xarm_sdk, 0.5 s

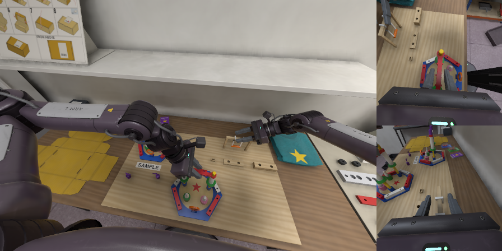R 564 -175 121, 0 84 -54, 100 0 0, 42. L 330 7 175, 0 -53 -85, -100 -1 0, 24. Base. Camera 135 12 620, 68 11 -73, 16 -99 0
right.set_servo_cartesian([564.4, -175.4, 121.0, 180.0, -57.2, 90.0])
right.set_gripper_position(322)
left.set_servo_cartesian([330.3, 6.7, 174.5, 179.9, -31.9, -89.5])
left.set_gripper_position(182)
base.move(0.0, 0.0, 0.0)

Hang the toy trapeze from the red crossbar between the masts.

right.set_servo_cartesian([564.0, -169.7, 117.2, 179.4, -57.3, 90.5])
right.set_gripper_position(0)
left.set_servo_cartesian([330.1, 6.6, 174.6, 180.0, -31.9, -89.5])
